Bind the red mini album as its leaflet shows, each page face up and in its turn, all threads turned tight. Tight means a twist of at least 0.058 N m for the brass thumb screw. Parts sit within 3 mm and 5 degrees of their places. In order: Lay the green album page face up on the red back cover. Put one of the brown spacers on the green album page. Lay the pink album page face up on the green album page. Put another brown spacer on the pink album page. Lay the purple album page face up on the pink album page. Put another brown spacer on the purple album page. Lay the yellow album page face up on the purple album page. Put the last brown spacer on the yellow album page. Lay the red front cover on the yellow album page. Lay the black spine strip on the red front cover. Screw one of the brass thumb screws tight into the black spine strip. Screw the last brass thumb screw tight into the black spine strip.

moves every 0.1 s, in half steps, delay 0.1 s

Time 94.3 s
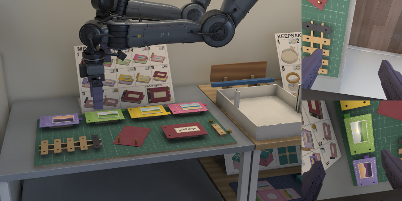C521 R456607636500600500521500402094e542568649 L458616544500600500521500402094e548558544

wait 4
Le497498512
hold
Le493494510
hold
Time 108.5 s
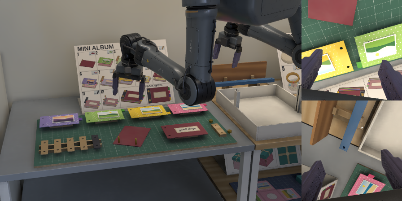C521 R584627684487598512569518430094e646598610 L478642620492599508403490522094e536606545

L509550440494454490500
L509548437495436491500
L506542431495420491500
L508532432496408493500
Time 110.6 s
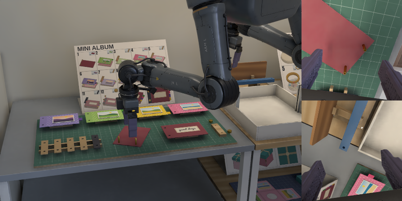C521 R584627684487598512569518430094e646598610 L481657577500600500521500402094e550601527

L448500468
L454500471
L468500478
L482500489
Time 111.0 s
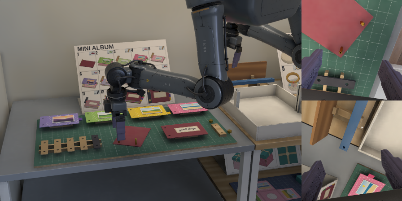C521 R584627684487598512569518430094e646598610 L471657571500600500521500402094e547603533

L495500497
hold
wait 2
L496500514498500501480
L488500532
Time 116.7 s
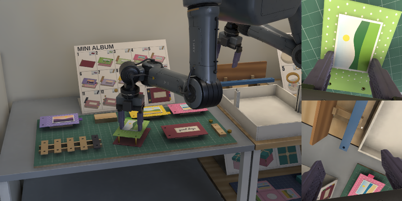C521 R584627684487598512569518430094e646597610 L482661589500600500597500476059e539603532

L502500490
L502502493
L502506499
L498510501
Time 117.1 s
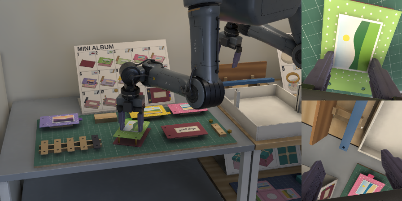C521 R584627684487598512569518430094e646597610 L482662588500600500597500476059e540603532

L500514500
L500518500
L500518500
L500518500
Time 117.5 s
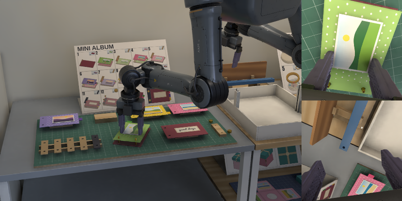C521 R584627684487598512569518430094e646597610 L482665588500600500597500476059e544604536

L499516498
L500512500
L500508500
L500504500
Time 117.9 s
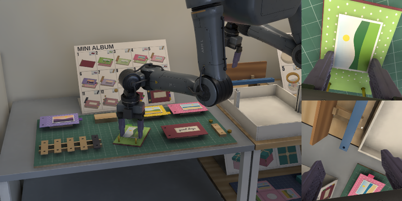C521 R584627684487598512569518430094e646597610 L482668588500600500597500476059e548604541

hold
hold
L500500500500500500515
hold
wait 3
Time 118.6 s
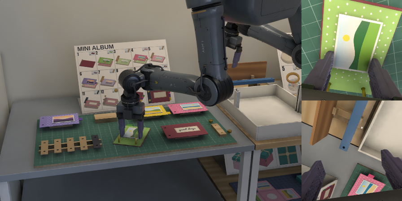C521 R584627684487598512569518430094e646597610 L482669588500600500597500476059e549604542

hold
L500494500
L500484500
L496472498500498500500
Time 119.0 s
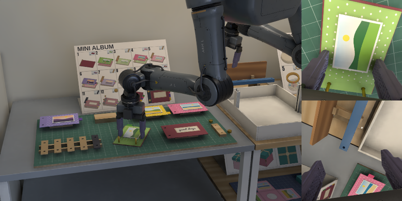C521 R584627684487598512569518430094e646597610 L482668588500600500597500476074e548604541

L493462498
L479460491500494500461
L455468481499486498500
L430480474499478498500
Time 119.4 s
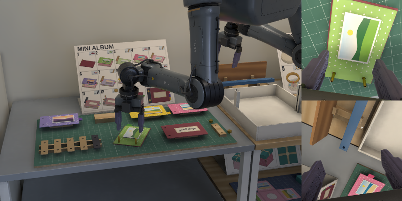C521 R584627684487598512569518430094e646597610 L480661587499600500598501478074e538603532

L409490468500472500500
L399498463500468500500
L395504461500468500500
L400506464501470502500
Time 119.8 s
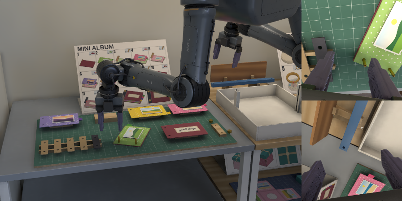C521 R584627684487598512569518430094e646597610 L461658580500600500600500498050e528604537

L413510467500474503500
L432512474498480501500
L457512484498486501500
L479510491
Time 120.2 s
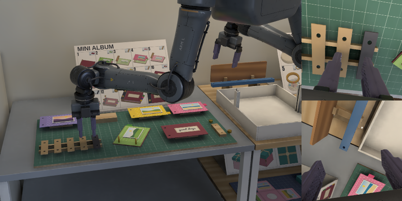C521 R584627684487598512569518430094e646597610 L442660573501600501598499518035e519604549

L495506497
L500502500500500500500
L500500500
hold
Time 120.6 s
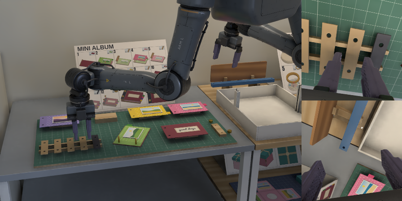C521 R584627684487598512569518430094e646597610 L439661572500600500598500521035e517604552

hold
L500504500
L500508500
L500512500
L500514500
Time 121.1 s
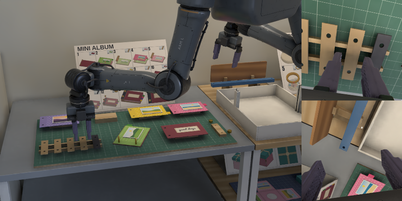C521 R584627684487598512569518430094e646597610 L439662572500600500598500521035e518604553

L500516500
L500516500
L500512500
L501508502500500500482
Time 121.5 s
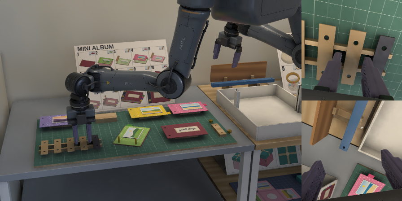C521 R584627684487598512569518430094e646597610 L439666572500600500598500521035e519604558

L500504500
hold
hold
hold
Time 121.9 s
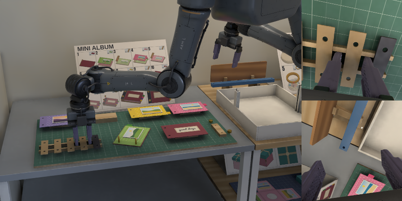C521 R584627684487598512569518430094e646597610 L439667572500600500598500521035e519604559

hold
hold
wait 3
L500490500
L500480500
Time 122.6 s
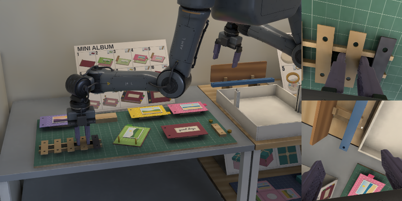C521 R584627684487598512569518430094e646597610 L439667572500600500598500521023e519604559

L502472499500502500500
L507468499500508500500
L518470500500526500500
L531478502500546500500
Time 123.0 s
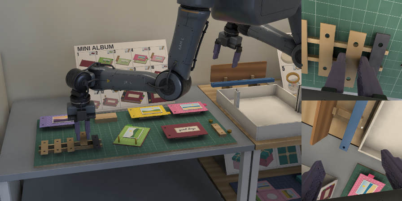C521 R584627684487598512569518430094e646597610 L440661572500600500598500519023e518604551

L546488505500564500500
L558498506499580498500
L565502505500594497500
L568500505502600499500
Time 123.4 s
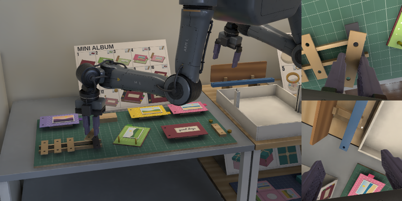C521 R584627684487598512569518430094e646597610 L450658573500600499596500472023e527605542

L572500507500604500500
L573502505500604500500
L571504505502600499500
L563506506500592500500
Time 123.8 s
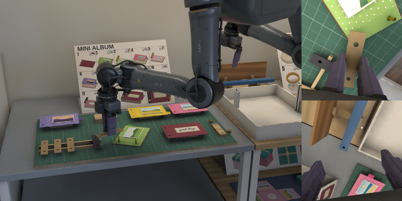C521 R584627684487598512569518430094e646597610 L465658574500600500547500412023e543604537

L554510504500580500500
L544512502500564500500
L530514504502542499500
L515512503500524500500
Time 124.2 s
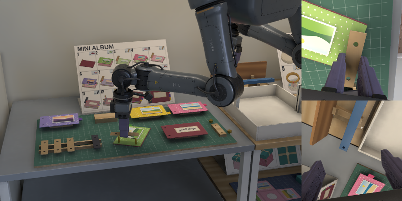C521 R584627684487598512569518430094e646597610 L478660575500600500487500401023e557602535

L506508500500510500500
hold
L500500500500500500500
hold
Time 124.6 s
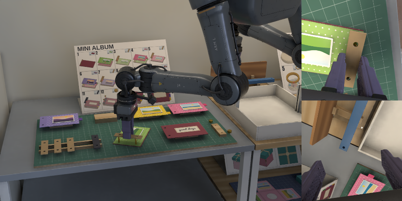C521 R584627684487598512569518430094e646597610 L480662575500600500476500403023e559601536

hold
hold
L496500501
L493500501
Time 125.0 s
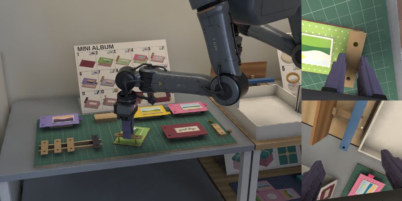C521 R584627684487598512569518430094e646597610 L480662575500600500476500403023e559601536

L493502501
L497506500
L500512500
L503514500
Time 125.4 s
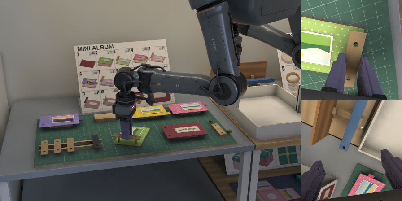C521 R584627684487598512569518430094e646597610 L479663575500600500476500403023e558601537

L500516500
L500518500
L500518500
L500514500
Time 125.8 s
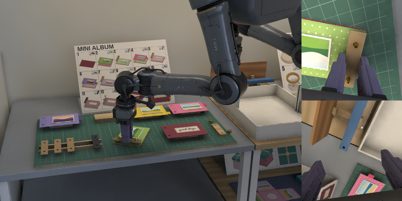C521 R584627684487598512569518430094e646597610 L479666575500600500476500403023e559602539

L500510500
L500508500
hold
hold
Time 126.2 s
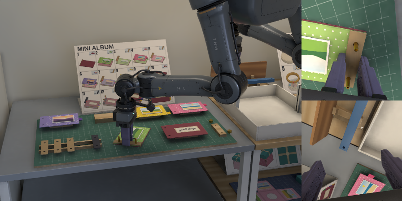C521 R584627684487598512569518430094e646597610 L479669575500600500476500403023e560602540

L500500500500500500512
hold
hold
hold
L500498500
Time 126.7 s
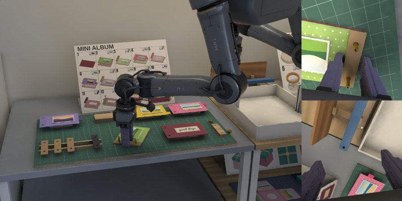C521 R584627684487598512569518430094e646597610 L479669575500600500476500403035e560602540

L500490500
L501478502
L503466503
L505460506500498500539
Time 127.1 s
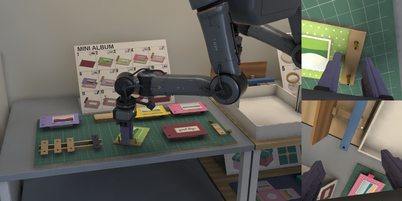C521 R584627684487598512569518430094e646597610 L479666575500600500476500403035e559602539

L514464517500496500500
L526474533500494500500
L540486550500490500500
L552496563500488500500
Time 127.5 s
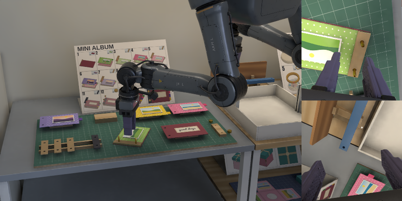C521 R584627684487598512569518430094e646597610 L482659579500600500478500402046e557601531

L561500577502486499500
L567500587502484499500
L573500593502484499500e426508498
L578500596500484500500e422512517
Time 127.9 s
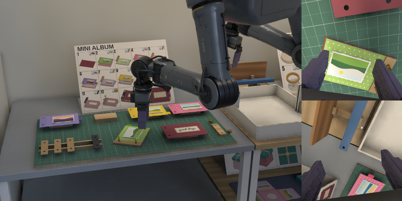C521 R584627684487598512569518430094e646597610 L496658596500600500489500401074e547601524

L581500599500482500500e432514540
L582500601502480499500e445516561
L579498601502482499500e463516577
L578498599502484499500e478514585
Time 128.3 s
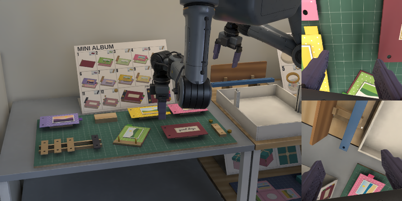C521 R584627684487598512569518430094e647597610 L513658617499600499503499400074e530603532

L571498592502484499500
L565500584502486499500
L555500569502488499500
L546502556502490499500
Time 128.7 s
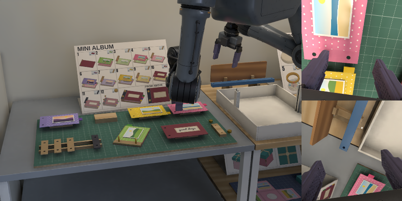C521 R584627684487598512569518430094e647598610 L529658636500600499515499401074e527605550

L531504539502494499500
L518504524500496500500
L509502511
hold
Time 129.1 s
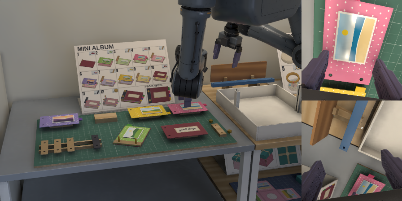C521 R584627684487598512569518430094e646598610 L537659645500600499521499402074e530605559

L500500500502500499500
hold
hold
hold
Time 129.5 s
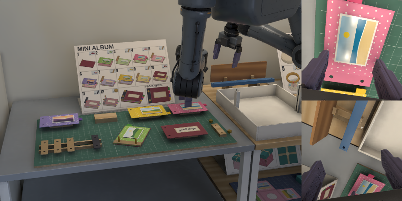C521 R584627684487598512569518430094e646598610 L537659646500600500521500402074e531605560

L500504500
L500508500
L500512500
L500514500
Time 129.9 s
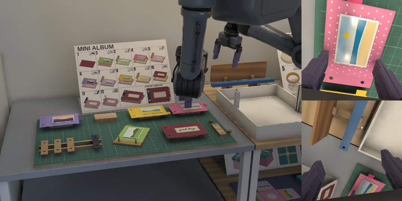C521 R584627684487598512569518430094e646598610 L537660646500600500521500402074e531605559

L500516500
L500516500
L500512500
L500508500500500500479
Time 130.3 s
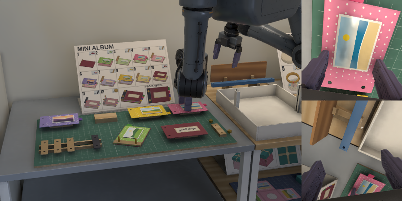C521 R584627684487598512569518430094e646598610 L537664646500600500521500402074e534606559

L500504500
hold
hold
hold
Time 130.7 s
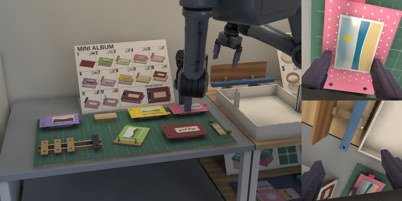C521 R584627684487598512569518430094e646598610 L537664646500600500521500402061e535606559

hold
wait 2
L500496500
L499488498
L497478497500498500500
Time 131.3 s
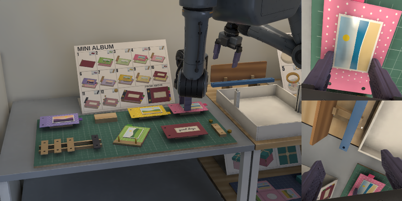C521 R584627684487598512569518430094e646598610 L537664646500600500521500402059e534606559

L493474492500496500500
L480476480500488500500
L464482465500480500500
L450492448500472500500
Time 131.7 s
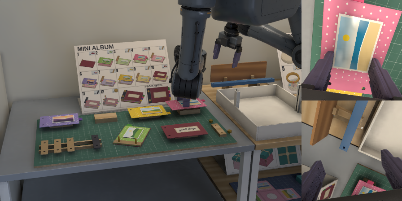C521 R584627684487598512569518430094e646598610 L534658643500600500528500404059e530605557

L438498435500464500500
L428500422500456500500
L420500416498452501500
L413502411498450501500
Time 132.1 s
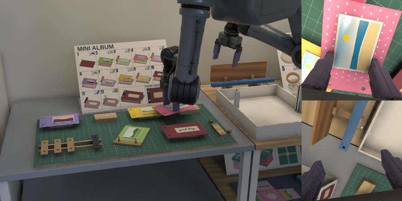C521 R584627684487598512569518430094e646598610 L519658627500600501555500416059e526605545

L410502408498448501500
L413502409498448501500
L414500413500450500500
L421502421500454500500
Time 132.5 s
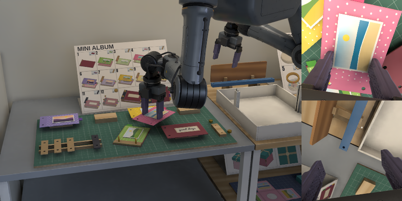C521 R584627684487598512569518430094e646598610 L500658607500600500583500444059e529603531

L429506427498460501500
L441512438498466501500
L454514453498474501500
L471514472497482500500
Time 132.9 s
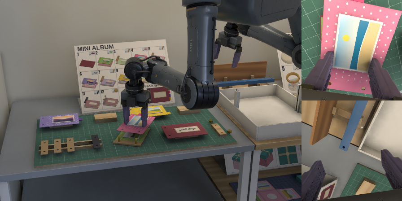C521 R584627684487598512569518430094e646598610 L485659592500600501595500470059e536603529

L484512487500492500500
L493506495500498500500
hold
L500500500
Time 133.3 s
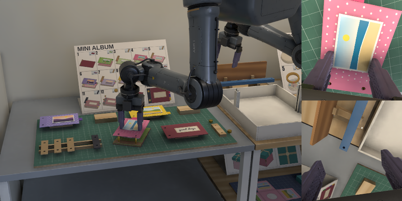C521 R584627684487598512569518430094e646598610 L482661589500600500597500476059e539604532

hold
hold
hold
hold
L500500494
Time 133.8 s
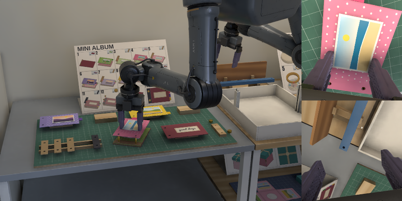C521 R584627684487598512569518430094e646598610 L482661589500600500597500476059e538604532

L501500489
L501502492
L502506499
L500510500
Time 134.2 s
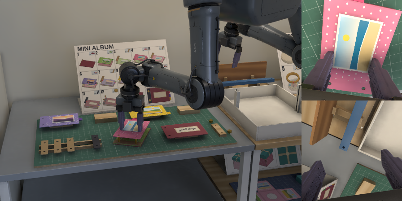C521 R584627684487598512569518430094e646598610 L482662588500600500597500476059e540603531

L500512500
L500514500
L500514500
L498514501
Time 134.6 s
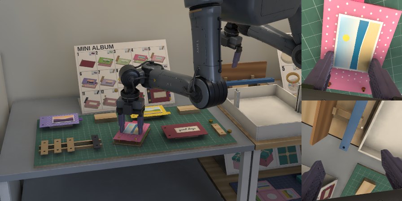C521 R584627684487598512569518430094e646598610 L482665588500600500597500476059e543604535

L500514500
L500510500
L500506500
hold
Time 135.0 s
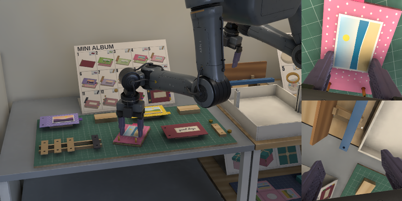C521 R584627684487598512569518430094e646598610 L482667588500600500597500476059e546604539

hold
hold
L500500500500498500515
hold
hold
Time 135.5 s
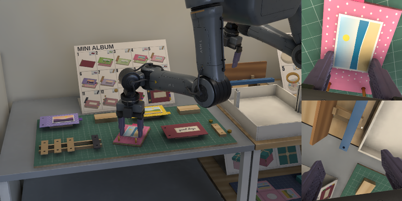C521 R584627684487598512569518430094e646598610 L482667588500600500597500476059e546604539

hold
hold
hold
hold
L499492498
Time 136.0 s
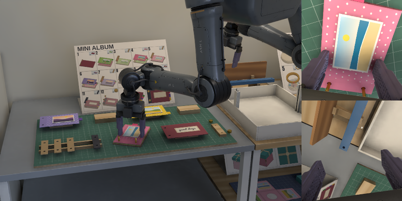C521 R584627684487598512569518430094e646598610 L482667588500600500597500476074e546604539

L499482498
L496470498
L492464497500498500461
L470466489500492500500
